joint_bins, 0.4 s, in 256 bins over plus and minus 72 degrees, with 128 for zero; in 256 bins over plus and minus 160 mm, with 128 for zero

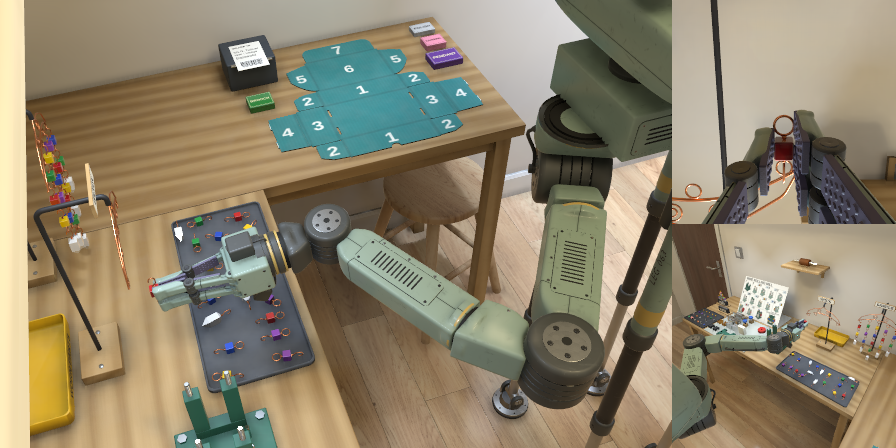R joints -63 88 87 123 -9 -61 -82, 877 12 212, 99 0 -10, 0 100 0, 13. Torso joints 589. Base. Camera 813 715 983, -19 -68 -71, -95 30 -4

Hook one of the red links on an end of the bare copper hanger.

128 128 128 127 127 129 128 19 128 128 128 128
